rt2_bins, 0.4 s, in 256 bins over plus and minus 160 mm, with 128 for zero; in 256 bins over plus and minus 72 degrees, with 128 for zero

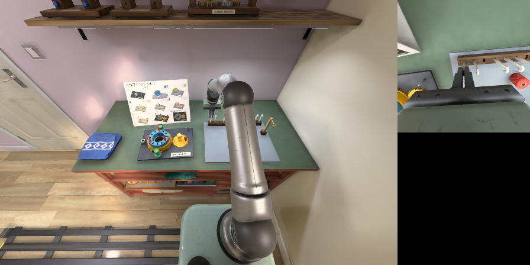R 684 66 100, 0 0 -100, 1 -100 0, 4. Base. Head 0 50. Camera 9 150 724, 64 0 -77, 0 -100 0

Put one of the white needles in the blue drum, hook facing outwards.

0 124 138 183 128 128 124 255 128 128 128 128 128
